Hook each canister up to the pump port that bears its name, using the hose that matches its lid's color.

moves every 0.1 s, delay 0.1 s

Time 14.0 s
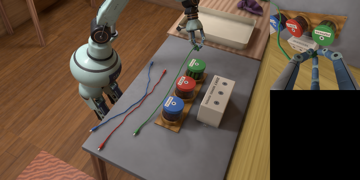C546 R589720551517580443583520553013t500487652i513507646m486509648e501627574

R507526495486497503500
R504526497490498502500
R501520499495499501500
R500513499498500500500
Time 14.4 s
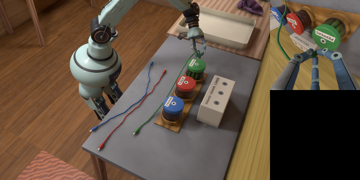C546 R592731549516569429580533551013t500487652i513507646m486509648e512636577

R500506499
hold
hold
hold
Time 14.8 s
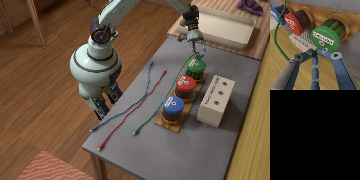C546 R592733549516568429580533550013t500487652i513507646m486509648e514637578

hold
R499501500498500504500
R499503500497500508500
R499505501496500511500
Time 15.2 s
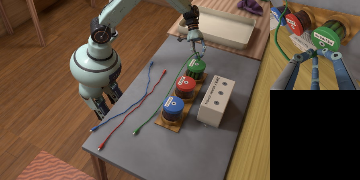C546 R591733549514568428578537550013t500487652i513507646m486509648e515638578

R498505501495500513500
R498504500495500512500
R499503500496500508500
R499502500498500504500
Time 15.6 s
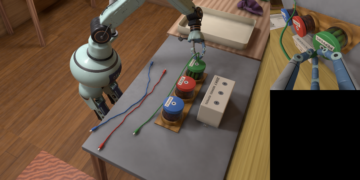C546 R590735549502564424571553547013t500487652i513507646m486509648e520643580

hold
hold
hold
R501503500497500501500
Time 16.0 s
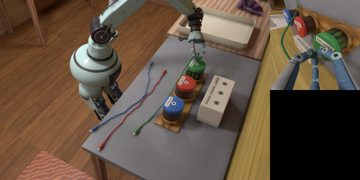C546 R590735549501564423569555546013t500487652i513507646m486509648e521645580

R501505500494500502500
R500506500
R500506500
R500506500
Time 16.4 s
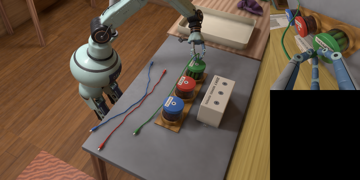C546 R590737549500560420568559543013t500487652i513507646m486509648e524647582

R500506500
hold
hold
R500502500
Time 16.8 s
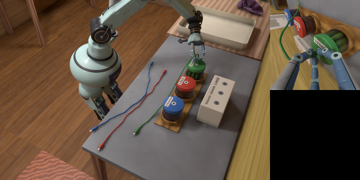C546 R590739549500559420568559543014t500487652i513507646m485508648e524648582

hold
R500502500501500500500
R500502500508500500500
R500502499516500500500
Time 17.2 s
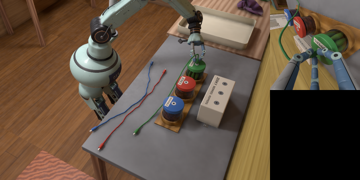C546 R590739549500561421568558544014t500487652i513507646m485507648e524648582

R500502498520500500500
R501503498520500501500
R501505499520500501500
R500506499519500500500
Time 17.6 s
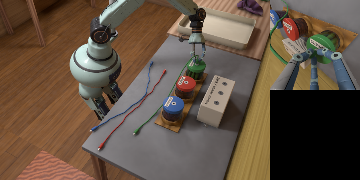C546 R590740549500582443568542560014t500487652i513507646m484505647e519641575

R500505499512500500500
hold
R500501500
R500497500
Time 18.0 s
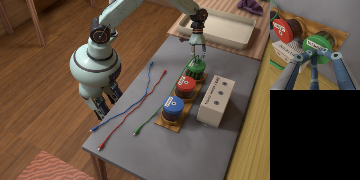C546 R590741549500588452568535564012t500488651i513507646m485506647e517640572

R500497499
hold
hold
R501497498504500500500t500504499m505496498
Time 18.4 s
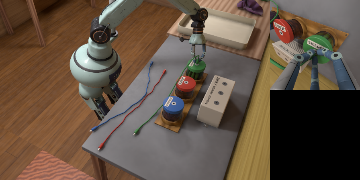C546 R590740549500588452568535564011t500490651i513507646m486507647e517640572

R501495496508500500500t500501500m502499499
R502493494512500500500t500498500i501501500m499500500
R502492494515500500500t500496500i503502500m496501500
R502493493516500500500t500494500i505503500m494502500
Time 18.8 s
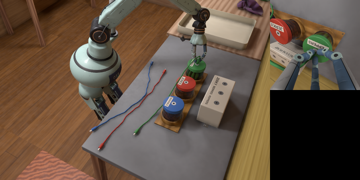C546 R591738548500594465568526568012t500489651i513508646m486509648e515638569

R502494493516500500500t500485497i510506500m488506499
R503494494516500500500t500483496i506503500m488505499
R502494495516500500500t500492495i501500500m496502499
R501496496513500500500t500502498i497498500m504498500
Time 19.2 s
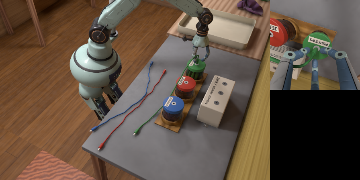C546 R592736546500599488568509572037t500473648i521512646m475514647e514638563

R500497496510500500500t500506499m507497500
hold
Rt500502500
hold
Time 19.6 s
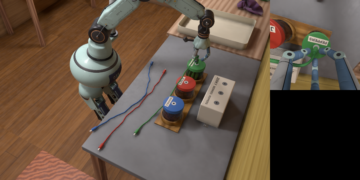C546 R592734545500600500568500573027t500478646i518510646m481511647e513638559

hold
R501500501t500504500i496498500m504497500
R501500502
Rt500504500i496498500m504497500
Rt500504500i496498500m505498500
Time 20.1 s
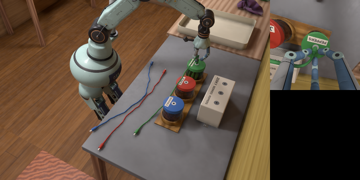C546 R592734546500600500568500573020t500482646i515509646m484509647e514638559

Rt500504500i496498500m505498500
Rt500504500i496498500m505498500
Rt500505500i496498500m505497500
Rt500499500i496498500m505497500
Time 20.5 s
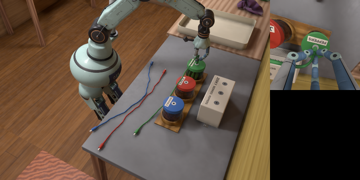C546 R592734546500600500568500573010t500486647i511506647m490506647e514638559

Ri496497500m505497500
Rt500505498i494497497m507496496
Rt500508497i493496496m508496495
Rt500508497
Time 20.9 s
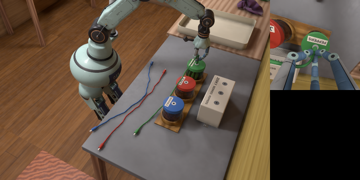C546 R592734546500600500568500573005t500486647i508504646m493504647e514638559

R499501503
R498502505t500508497i493496496m508495495
R499505504i493495495m509494494
R500508501t500509496i491494494m510493493
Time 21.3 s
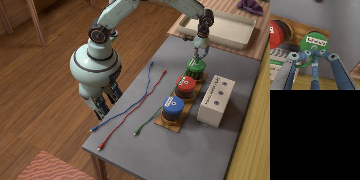C546 R592735547500600500568500573003t500488646i507505646m493505647e513638560

R500511500t500510496m511493493
R500513500t500511495i490493493m512492492
R500514500i489493493m513491492
R499513500t500512494i488492492m514491491
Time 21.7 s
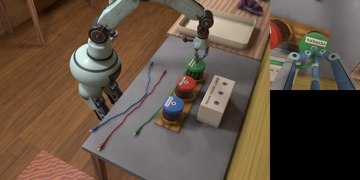C546 R592736547501600499568500573003t500488646i507504645m493505646e514638560

R499507501501500501500t500513493i487492491m515490490
R499501502t500514493i486491490m516490489
R499500503i485491490m517489489
Rt500516492i484490489m518489488
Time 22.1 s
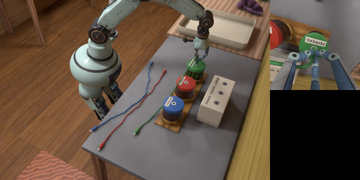C546 R592736547500600500568500573003t500488646i507504645m493505646e514638559

Rt500516491i483490488m519488486
Rt500517491i482489487m520488486
Rm520488485
Rt500511493i489493491m513492490
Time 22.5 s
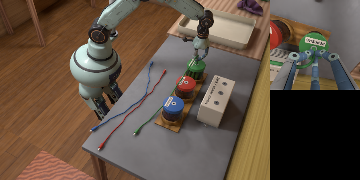C546 R592736547500600500568500573003t500488646i507504645m493505646e514638560

Rt500499498i502501498m498500497
Rt500490500i512507501m488506500
Rt500489501i514508502m486507501
R500500500t500490501i511506502
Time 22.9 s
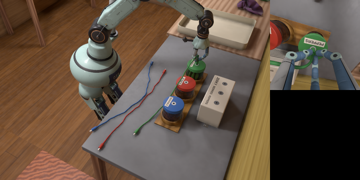C546 R592736547500600500568500573016t500482646i512508645m487508645e514638560

Rt500497500m495503501
hold
Rt500501500
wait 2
R500499500
R500497500
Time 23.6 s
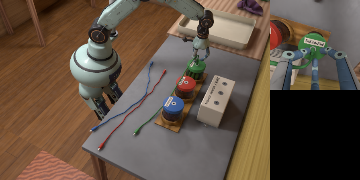C546 R592736547500600500568500573031t500477646i520512646m480512646e514638560

R499494499
R496490497
R492484493
R488479488
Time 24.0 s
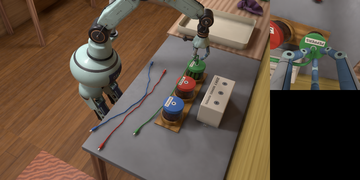C546 R591733547500600500568500573031t500477646i520512646m480512646e512637559

R483478483499500501500
R478480478497500502500
R471485472495499504500
R465491466494499505500
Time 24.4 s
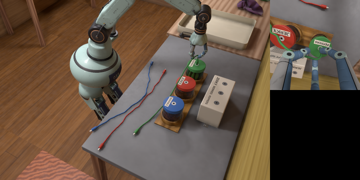C546 R584725540499600498568502573031t500477646i520512646m480512646e505632558

R463498464493499506500
R462502463492499507500
R462505462492499507500
R462508462492499507500
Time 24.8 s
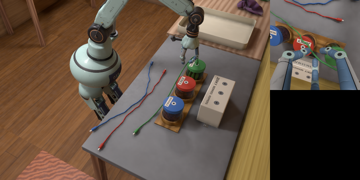C546 R568723524491599489567514573031t500477646i520512646m480512646e498627556

R462510463492499507500
R463512463492499506500
R463513463492499506500
R463514463492499507500
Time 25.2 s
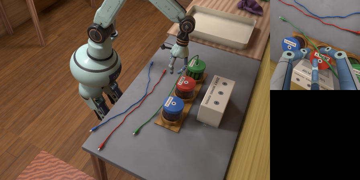C546 R551727507482596477563529572031t500477646i520512646m480512646e493626554

R464516464492499507500
R465517464492499507500
R466518464492499506500
R465519463493499506500
